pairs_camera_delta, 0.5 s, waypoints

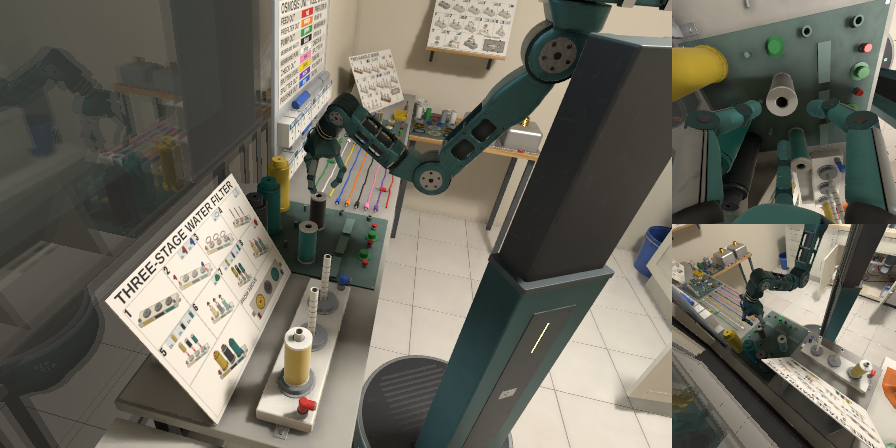R -46 -117 1118, -9 82 56, 61 49 -62, 62, tips 0 -39 152, 34 20 152, -34 20 152. Base. Camera 697, 9 -82 -56

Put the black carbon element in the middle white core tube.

position x=-2 y=+9 z=+17 rotation rx=+0.3 ry=+0.8 rz=+0.5 grip=-1 thumb thumb_x=+0 thumb_y=+0 thumb_z=+0 index index_x=+0 index_y=-1 index_z=+0 middle middle_x=+0 middle_y=+0 middle_z=+0 | base forward=+0 left=+0 turn_left=+0.0
